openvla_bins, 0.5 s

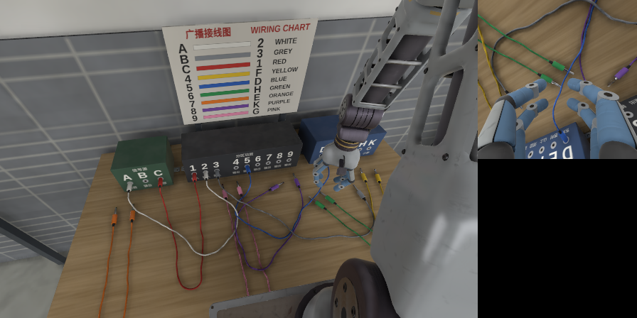R 283 69 682, -1 72 69, -95 -22 22, 32, tips 19 -24 147, 18 24 147, -18 24 147, -18 -24 147. Base. Head -10 47. Camera 637, 0 -69 -73

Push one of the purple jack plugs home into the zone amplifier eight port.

68 122 134 129 173 175 64 128 128 128 128 128 128 128 128 128 128 128 128 128 128 128 128 128
